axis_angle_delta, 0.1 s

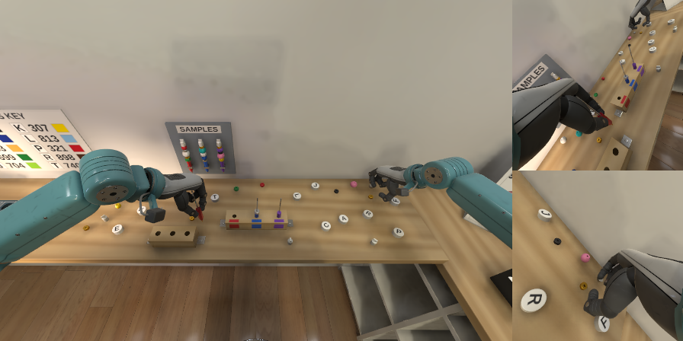R 557 -404 26, 0 0 -100, 98 18 0, 14, tips 17 26 107, 17 67 108, 7 43 74. L 420 145 127, -7 -12 -99, -86 50 0, 0, tips 15 -35 125, 17 -56 126, 6 -44 67. Base. Head 0 45. Camera 135 0 549, 71 0 -71, 0 -100 0

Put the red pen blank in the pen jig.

right position: 0.0 0.0 0.0; rotation: 0.97 -0.20 0.16 0.1; gripper: 1.4; thumb: -0.1 0.0 0.0; index: 0.0 0.0 0.0; middle: 0.0 0.0 0.0
left position: 2.1 -4.5 0.3; rotation: 0.55 -0.72 0.42 0.1; thumb: 0.1 -1.2 -0.4; index: 0.1 1.1 -0.4; middle: 0.0 0.0 -0.2
base: 0.0 0.0 0.0
